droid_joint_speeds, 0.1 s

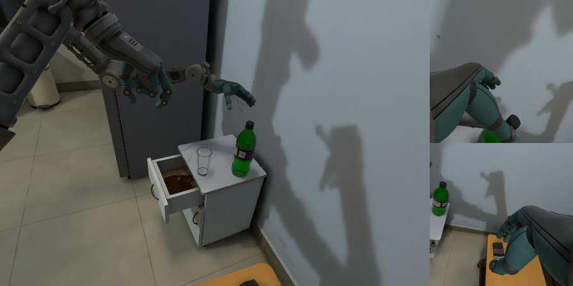R joints 61 45 -37 124 53 -108 53, 496 -197 506, 0 0 -100, 100 -1 0, 43, tips 15 17 124, 24 75 126, 6 76 125, -10 41 66. L joints 28 13 -11 78 30 -34 61, 755 185 315, 52 -74 -41, -82 -57 -1, 96, tips 15 12 123, 21 -106 124, 4 -106 125, -13 -107 122. Torso joints 200. Base. Camera 637 -669 766, 3 79 -61, 100 3 9

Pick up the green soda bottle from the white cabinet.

[-0.01, 0.00, 0.00, 0.01, 0.00, 0.00, 0.00, 0.55, 0.000, 0.000, 0.000, 0.000, 0.000, 0.000, 0.000, 0.000, 0.000, 0.000, 0.000, 0.000, -0.01, 0.00, 0.00, 0.00, 0.00, 0.00, 0.00, 0.00, 0.000, 0.000, 0.000, 0.000, 0.000, 0.000, 0.000, 0.000, 0.000, 0.000, 0.000, 0.000, -0.094, 0.000, 0.000, 0.00]
